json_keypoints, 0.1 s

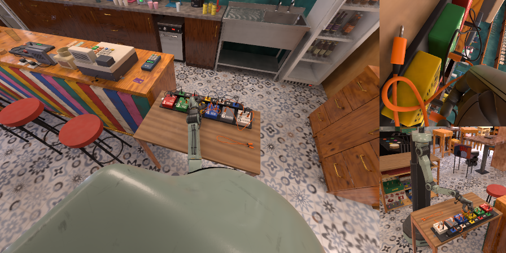R 676 382 82, 93 -15 -33, 16 99 0, 0, tips 22 42 128, 25 67 130, 8 54 76, -13 51 67. Base. Head 38 57. Camera 86 43 772, 44 34 -83, 61 -79 0
{"arm": {"points": [564.4, 400.0, 121.8, 674.4, 372.0, 81.7, 677.7, 391.7, 81.7], "thumb": [21.7, 42.1, 128.0], "index": [24.9, 66.9, 130.2], "middle": [8.1, 54.2, 75.7], "ring": [-13.5, 51.3, 66.9]}, "base": [0.0, 0.0, 0.000], "head": [0.655, 0.988]}

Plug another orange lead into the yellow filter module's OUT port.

{"arm": {"points": [563.1, 400.3, 119.8, 673.0, 372.2, 79.5, 676.3, 392.0, 79.5], "thumb": [23.2, 48.5, 125.5], "index": [25.9, 61.0, 127.1], "middle": [8.2, 53.4, 76.4], "ring": [-13.5, 51.3, 66.8]}, "head": [0.653, 0.988]}
